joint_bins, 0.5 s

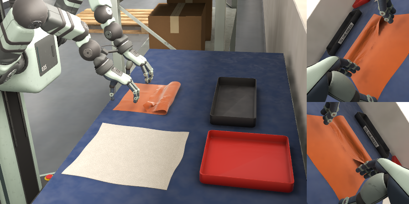R joints 137 22 58 130 58 11 5, 445 -84 33, 0 -1 -100, 99 12 0, 67, tips 13 1 104, 18 78 105, 3 83 105, -10 82 102. L joints 153 8 34 130 28 8 6, 450 83 33, 0 0 -100, -99 17 0, 67, tips 13 -1 104, 17 -79 106, 3 -83 105, -11 -82 102. Torso joints 571. Base. Camera 858 -1255 606, -23 87 -43, 97 23 -4

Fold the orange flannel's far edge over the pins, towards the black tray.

120 125 123 131 125 140 132 170 128 128 128 128 127 128 128 123 128 128 124 128 118 124 125 131 127 142 131 161 128 122 128 128 132 128 128 131 127 128 132 128 128 128 128 128
